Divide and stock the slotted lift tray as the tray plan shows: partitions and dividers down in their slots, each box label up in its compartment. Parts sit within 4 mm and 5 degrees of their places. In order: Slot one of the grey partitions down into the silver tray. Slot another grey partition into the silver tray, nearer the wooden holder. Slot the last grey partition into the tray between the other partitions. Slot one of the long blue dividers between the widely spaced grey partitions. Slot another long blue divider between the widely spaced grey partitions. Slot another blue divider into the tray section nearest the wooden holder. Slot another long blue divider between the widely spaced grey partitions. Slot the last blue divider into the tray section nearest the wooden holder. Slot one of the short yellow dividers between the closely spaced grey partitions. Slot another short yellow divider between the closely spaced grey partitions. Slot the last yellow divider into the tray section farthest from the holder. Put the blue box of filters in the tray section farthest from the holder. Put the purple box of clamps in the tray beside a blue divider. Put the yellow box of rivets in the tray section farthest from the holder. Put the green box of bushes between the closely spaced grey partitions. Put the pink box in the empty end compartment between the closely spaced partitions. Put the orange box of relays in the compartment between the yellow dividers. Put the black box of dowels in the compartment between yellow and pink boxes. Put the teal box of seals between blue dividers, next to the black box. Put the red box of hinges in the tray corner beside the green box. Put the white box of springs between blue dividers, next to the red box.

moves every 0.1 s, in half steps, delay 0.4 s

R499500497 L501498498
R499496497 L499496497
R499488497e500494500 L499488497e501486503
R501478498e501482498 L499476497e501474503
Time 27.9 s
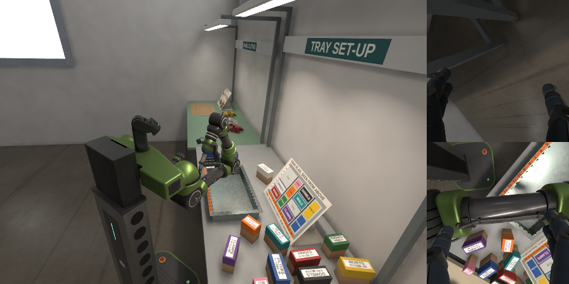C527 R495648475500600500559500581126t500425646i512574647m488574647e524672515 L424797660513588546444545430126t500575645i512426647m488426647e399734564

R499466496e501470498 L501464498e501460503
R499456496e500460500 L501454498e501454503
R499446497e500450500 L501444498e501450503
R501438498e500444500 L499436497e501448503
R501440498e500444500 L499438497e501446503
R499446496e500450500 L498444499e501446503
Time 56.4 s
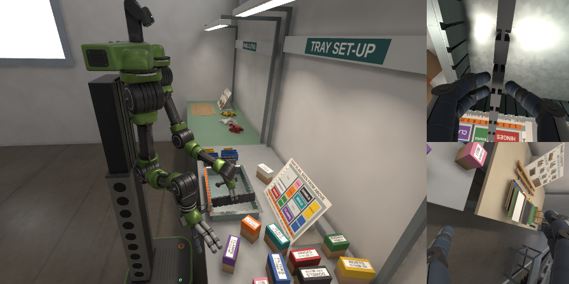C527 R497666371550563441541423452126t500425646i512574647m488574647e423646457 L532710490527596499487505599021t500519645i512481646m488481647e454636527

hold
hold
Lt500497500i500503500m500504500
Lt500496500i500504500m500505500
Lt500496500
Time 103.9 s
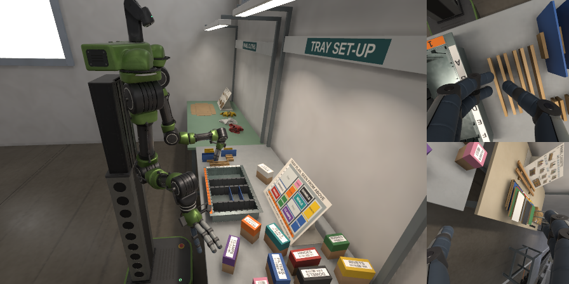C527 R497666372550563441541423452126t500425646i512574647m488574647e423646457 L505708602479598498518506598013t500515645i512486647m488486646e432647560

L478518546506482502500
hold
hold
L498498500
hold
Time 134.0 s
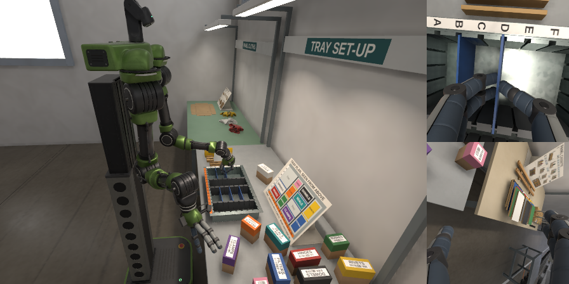C527 R497666372550563441541423452126t500425646i512574647m488574647e423646457 L522719562486597522598510514000t500508644i512494646m488494646e428647555

Li500498500
Lt500501500m500499500
hold
hold
L498462502
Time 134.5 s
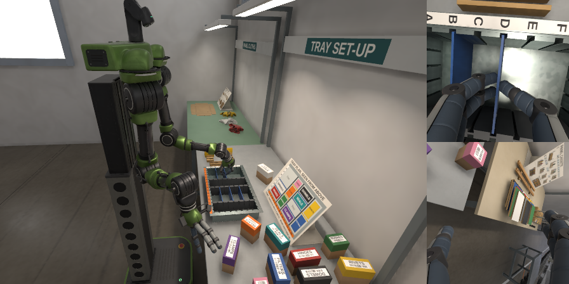C527 R497666372550563441541423452126t500425646i512574647m488574647e423646457 L522721562487597522598510514002t500510644i512492646m488492646e428647555

L496428506500498500500t500502500i500498500m500498500
L490420519500490498500
L483438539500480496500i500497500m500496500
L477464558498468496500t500502500i500497500m500496500
L472484570498462494500t500502501i500497500
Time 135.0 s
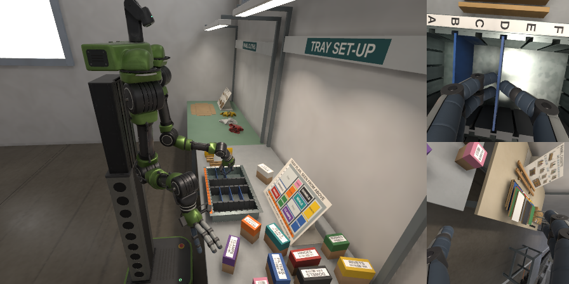C527 R497666372550563441541423452126t500425646i512574647m488574647e423646457 L523715562487597522598510515004t500511644i512490646m488491646e427647555

L470496578498458494500t500502501
L468500580499458492500t500502501
L470500580499456492500
L470500578499456492500
L470500578501456492500
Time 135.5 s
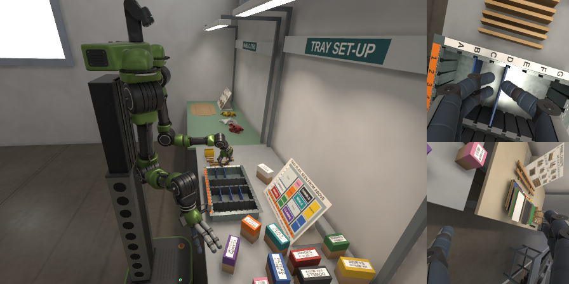C527 R497666372550563441541423452126t500425646i512574647m488574647e423646457 L518707575486597518592506538011t500514645i512486646m488487646e423647556

L468500580501458492500
L468500580498458494500
L468500580498458494500
L468500578498456494500
L468500578501456492500
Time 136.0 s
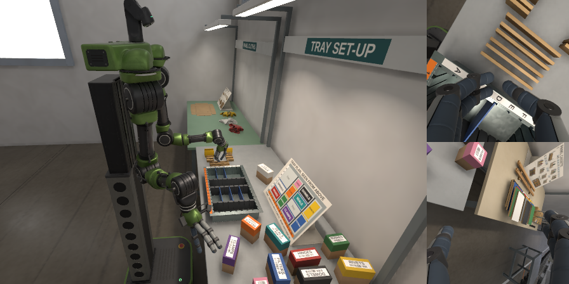C527 R497666372550563441541423452126t500425646i512574647m488574647e423646457 L511707593488599511574502567012t500515645i512486646m488486646e421647556

L468500578501458492500
L468500578501458492500
L468500578499458492500
L468500578499456492500
L468500580498456494500
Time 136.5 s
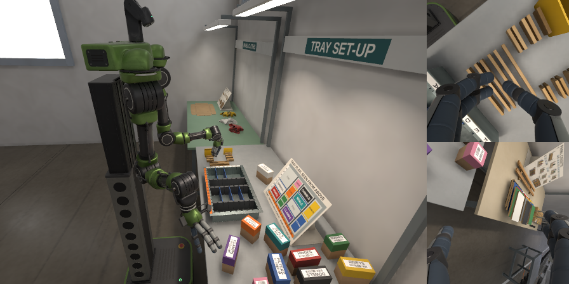C527 R497666372550563441541423452126t500425646i512574647m488574647e423646457 L504708611490599506547499588012t500515645i512486646m488486646e423647557

L468500580498456494500
L468500578499458492500
L468502576501458492500
L471510566500464494500
L478520554500470496500
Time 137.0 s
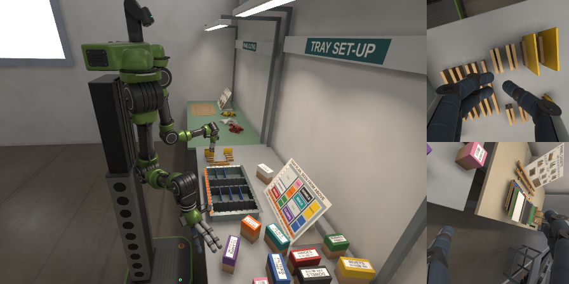C527 R497666372550563441541423452126t500425646i512574647m488574647e423646457 L497708629495600501514500599012t500515645i512486646m488486646e427647561

L485518533500482498500
hold
hold
hold
hold
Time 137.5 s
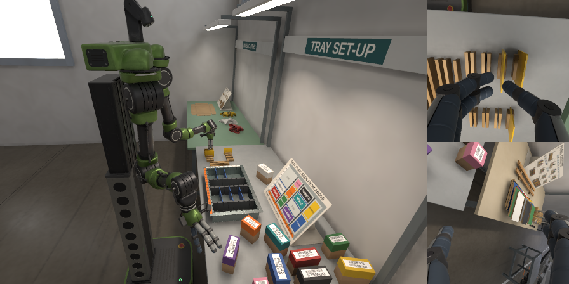C527 R497665372550563441541423452126t500425646i512574647m488574647e423646457 L492711644500600500487500599012t500515645i512486646m488486646e432646567

hold
hold
L500498498
hold
hold
hold
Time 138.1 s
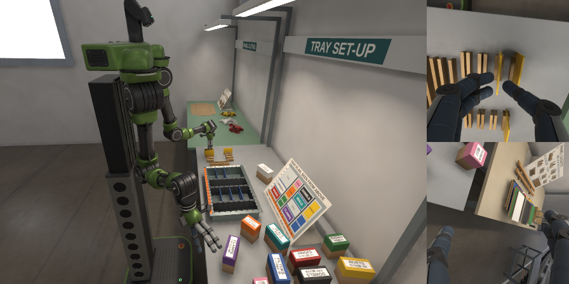C527 R497666372550563441541423452126t500425646i512574647m488574647e423646457 L492711644500600500487500599012t500515645i512486646m488486646e432646567

L498514500
L498530502
L498542502
L498544500500500498500t500496500i500503500m500503500
L498536498t500495500i500504500m500504500
L496524498t500495500
L498510500t500495500i500504500m500504500
Lt500495500i500504500m500504500
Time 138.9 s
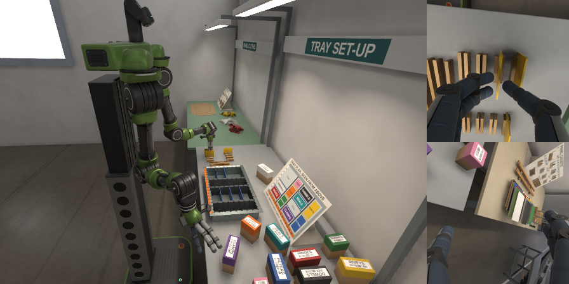C527 R497666372550563441541423452126t500425646i512574647m488574647e423646457 L492717644500600500487500599012t500515645i512486646m488486646e433646568

Lt500495500i500504500m500504500
Lt500499499i500501500m500501500
Lt500490494i500507496m500507496
Lt500480488i500515492m500515492
Lt500475484i500519489m500520489
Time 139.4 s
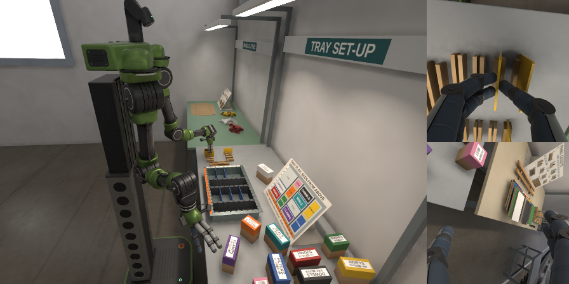C527 R497665372550563441541423452126t500425646i512574647m488574647e423646457 L492721644501600500487500599000t500509646i512491647m488491647e433646568

L498492498i500519490m500519490
L498458498t500477486
L498420498
L500396494
L505394484500502500500
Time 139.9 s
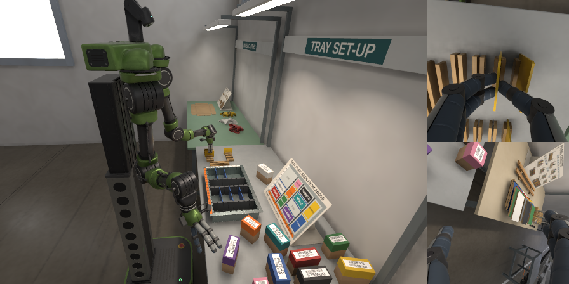C527 R497666372550563441541423452126t500425646i512574647m488574647e423646457 L492721644501600500487500599000t500506644i512492645m488492646e433646568

L515416463500512502500
L527444440500526504500
L537472419500536506500
L544486405500542506500
L544496397498542504500
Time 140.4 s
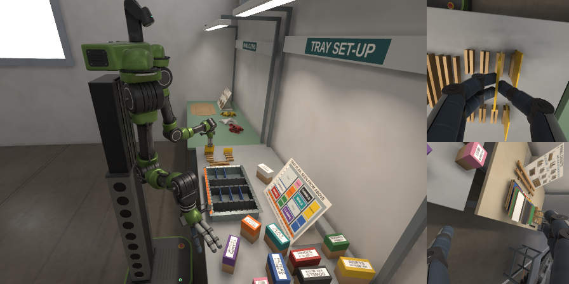C527 R497665372550563441541423452126t500425646i512574647m488574647e423646457 L493703642501600500488500599000t500506644i512492645m488492646e431646565

L546498395498542504500
L546500395498542504500
L546500397500544504500
L546500397500544504500
L546500395500544504500
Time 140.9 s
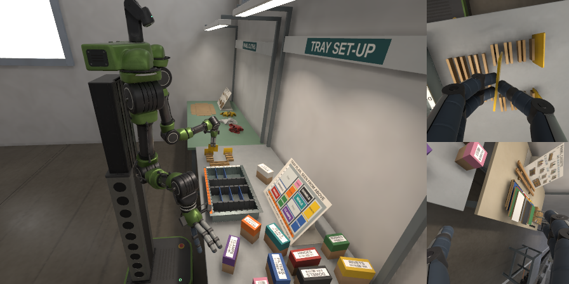C527 R497666372550563441541423452126t500425646i512574647m488574647e423646457 L502697622497600501517500599000t500506644i512492645m488492646e427647559

L548500396498542504500
L546500395498542504500
L546500397498542504500
L546498397498542504500t500478488m500520490
L546498397498542504500
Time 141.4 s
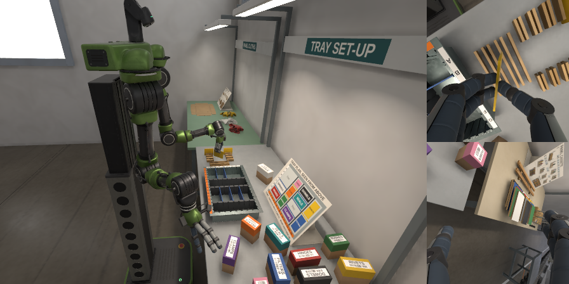C527 R497666372550563441541423452126t500425646i512574647m488574647e423646457 L513698598493600503550501587000t500506644i512492645m488492646e426647557

L548498396498544504500
L546500395500544504500
L546498395500542504500
L546500397498542504500
L546498397498542504500
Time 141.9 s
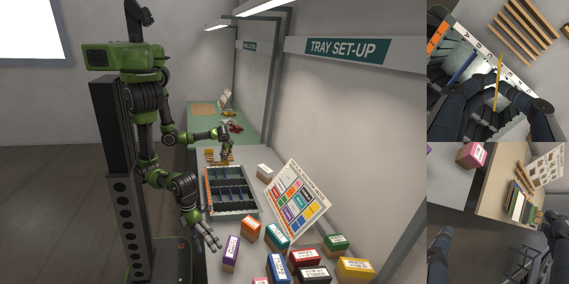C527 R497666372550563441541423452126t500425646i512574647m488574647e423646457 L524698574490599505576504565000t500506644i512492645m488492646e431647556

L546498397498542504500
L544500399500542504500
L537508415498534504500
L527516436498526502500
L515514465498514500500
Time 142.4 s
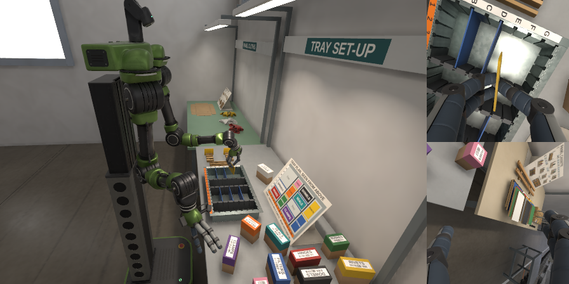C527 R497666372550563441541423452126t500425646i512574647m488574647e423646457 L536698550489599509593507536000t500506644i512492645m488492646e441645552

hold
hold
hold
hold
hold
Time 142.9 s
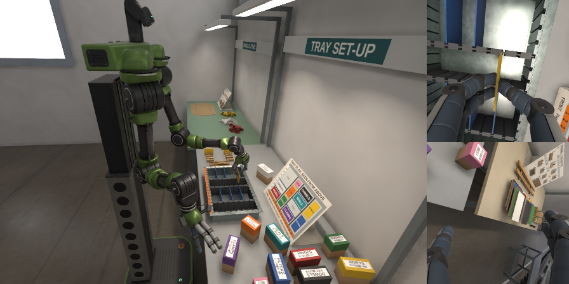C527 R497666371550563441541423452126t500425646i512574647m488574647e423646457 L543700535489599511598510515000t500506644i512492645m488492646e448643548

hold
L498498502
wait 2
L496508502500502500500
L496516502500504500500
L496520502
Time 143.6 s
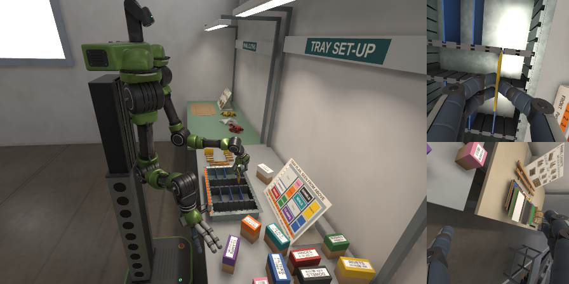C527 R497666372550563441541423452126t500425646i512574647m488574647e423646457 L543700535489599511598509515000t500506644i512492645m488492646e448643548

L496518502496502498500
L495516508486500497500
L495516514474500496500
L497524514478500496500
L497538510
L498548504
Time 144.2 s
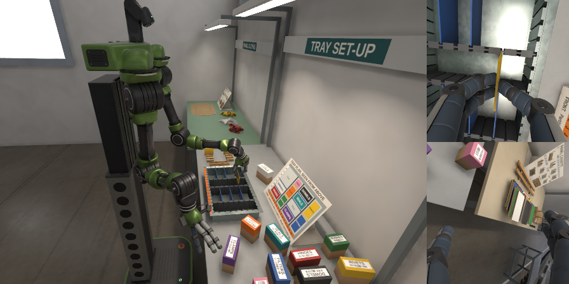C527 R497666372550563441541423452126t500425646i512574647m488574647e423646457 L543704535490599510599509513000t500506644i512492645m488492646e447643549

L498554502
L498552502
L498546502
L498532502
L498520502t500484491i500515493m500516492
